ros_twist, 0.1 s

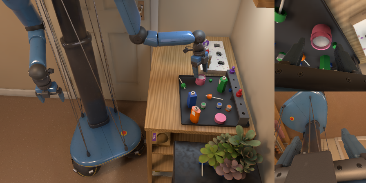R 148 -225 920, -14 2 -99, -35 -94 3, 94. L 300 601 898, 25 7 -97, -26 97 0, 68. Base. Camera 1098 -107 1821, -65 25 -72, 40 91 -5

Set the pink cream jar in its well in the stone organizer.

right_twist: {linear: {x: 0.000, y: 0.000, z: 0.000}, angular: {x: 0.00, y: 0.00, z: 0.00}}
right_gripper: {position: 0.094}
left_twist: {linear: {x: 0.000, y: 0.000, z: 0.000}, angular: {x: 0.00, y: 0.00, z: 0.00}}
left_gripper: {position: 0.068}
cmd_vel: {linear: {x: 0.000, y: 0.000}, angular: {z: 0.00}}
